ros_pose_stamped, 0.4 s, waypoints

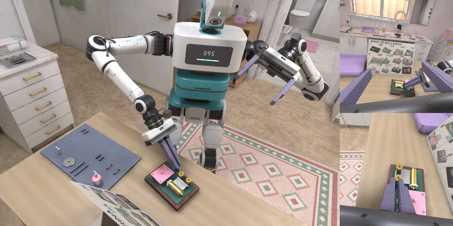R 554 -104 889, 45 53 -72, 76 -64 0, 7. L 450 132 1192, 72 -63 -30, -56 -77 29, 128. Base. Camera 1086 -131 1562, -78 -2 -62, -7 100 6
right_pose: {position: {x: 0.5535, y: -0.1043, z: 0.8892}, orientation: {x: -0.840, y: -0.390, z: -0.340, w: 0.159}}
right_gripper: {position: 0.0074}
left_pose: {position: {x: 0.4502, y: 0.1322, z: 1.1918}, orientation: {x: 0.789, y: -0.164, z: 0.515, w: 0.292}}
left_gripper: {position: 0.1280}
base: {forward: 0.0000, left: 0.0000, turn_left: 0.000}

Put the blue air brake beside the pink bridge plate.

right_pose: {position: {x: 0.5536, y: -0.1047, z: 0.8799}, orientation: {x: -0.841, y: -0.390, z: -0.340, w: 0.159}}
right_gripper: {position: 0.0053}
base: {forward: -0.0002, left: 0.0000, turn_left: 0.000}
